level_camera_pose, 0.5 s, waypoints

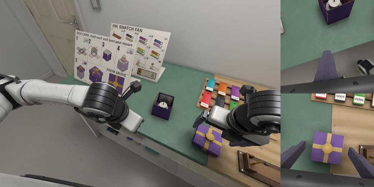R 283 421 181, 15 96 24, 84 0 -54, 122. L -24 420 226, 23 93 29, 80 0 -60, 0. Base. Camera 491, 0 73 68, 100 0 0
R571605295515596524584500446122 L494605307523593529580500440000 B500500500

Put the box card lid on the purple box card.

R571618295516596523583500444122
